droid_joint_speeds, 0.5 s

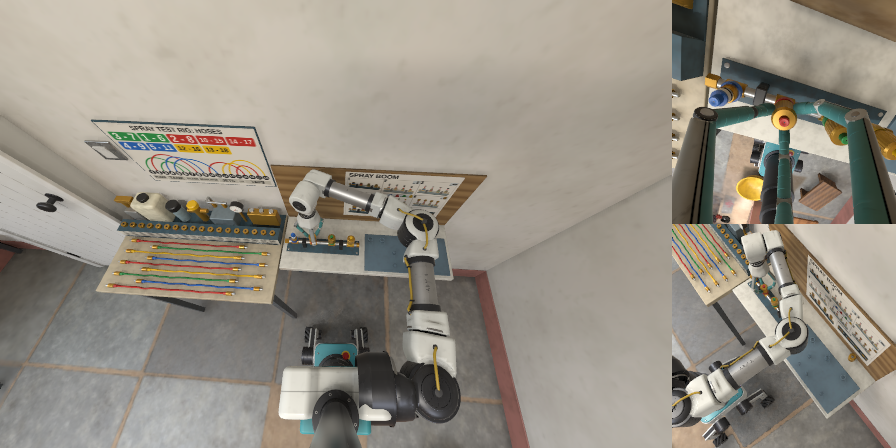R joints 97 10 -89 78 -89 92 -7, 541 104 89, 0 1 -100, -27 -96 -1, 26, tips 0 -19 198, 17 10 199, -17 10 199. Torso joints 282. Base. Camera 126 -3 980, 47 1 -88, 1 -100 0

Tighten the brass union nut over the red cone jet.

[0.00, 0.00, 0.00, 0.00, 0.00, 0.00, 2.08, 0.94, 0.000, 0.000, 0.000, 0.000, 0.000, 0.000, 0.000, 0.000, 0.000, 0.000, 0.000, 0.000, 0.000]
